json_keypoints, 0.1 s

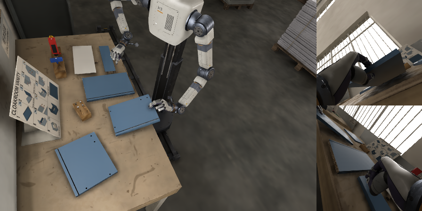R 283 -257 913, 46 12 -88, 85 22 47, 0, tips 21 44 80, 18 48 125, 6 44 75, -10 41 66, -23 39 60. L 448 205 918, 81 -52 -25, -21 13 -97, 10, tips 16 -33 124, 24 -57 125, 10 -58 125, -10 -42 57, -22 -42 51. Base. Camera 1145 578 1888, -59 -27 -76, -59 79 16
{"right": {"points": [228.0, -270.7, 1019.0, 274.5, -259.0, 908.6, 291.6, -254.7, 918.1], "thumb": [21.3, 44.0, 80.4], "index": [17.5, 47.8, 124.5], "middle": [6.0, 43.9, 74.6], "ring": [-9.8, 40.6, 66.2], "little": [-22.7, 38.9, 59.7]}, "left": {"points": [350.6, 268.2, 947.4, 445.3, 207.1, 903.6, 451.5, 203.3, 932.3], "thumb": [16.1, -32.9, 124.0], "index": [24.2, -57.5, 124.9], "middle": [9.9, -57.6, 124.5], "ring": [-9.7, -41.5, 56.5], "little": [-21.9, -41.7, 51.4]}, "base": [0.0, 0.0, 0.000]}

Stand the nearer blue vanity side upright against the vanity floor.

{"right": {"points": [228.2, -270.6, 1019.1, 274.7, -258.9, 908.6, 291.8, -254.6, 918.1], "thumb": [22.0, 44.5, 80.7], "index": [17.6, 48.4, 124.9], "middle": [5.9, 43.2, 74.6], "ring": [-9.8, 40.1, 66.8], "little": [-22.6, 38.9, 59.6]}, "left": {"points": [368.8, 255.7, 1010.8, 457.7, 198.6, 953.0, 464.5, 194.3, 971.2], "thumb": [21.1, -69.9, 105.0], "index": [20.4, -40.6, 117.1], "middle": [5.3, -41.7, 116.4], "ring": [-10.6, -42.4, 55.7], "little": [-21.2, -40.8, 52.1]}, "base": [0.1, 0.2, 0.000]}
